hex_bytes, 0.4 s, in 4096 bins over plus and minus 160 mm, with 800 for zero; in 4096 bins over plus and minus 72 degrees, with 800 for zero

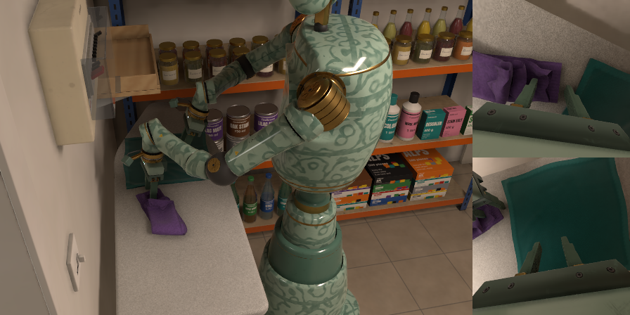R -173 938 1379, -39 91 -10, -21 1 98, 40. L -266 998 1202, -11 99 -11, -38 6 92, 53. Base. Camera 1893, 0 58 81, 100 -1 0

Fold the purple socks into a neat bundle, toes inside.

800800800800800800A377F77DB7F9800800800834800800800
